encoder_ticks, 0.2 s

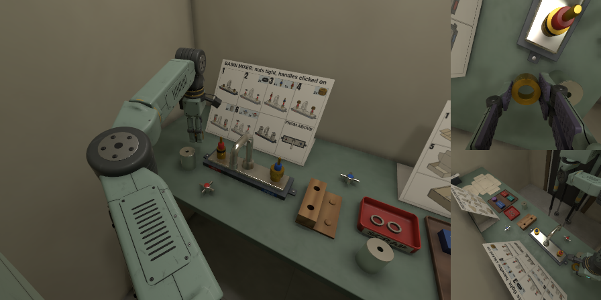R joints -72 102 87 57 82 99 81, 703 444 91, 0 1 -100, -92 -39 0, 39. Torso joints 583. Base. Head 31 40. Camera 229 44 523, 66 40 -64, 52 -86 0
1227,3208,3041,2701,2976,3170,2969,39,583,0,0,2048,2402,2498

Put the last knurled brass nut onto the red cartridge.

1223,3227,3045,2719,2955,3175,2629,25,583,0,0,2048,2402,2498
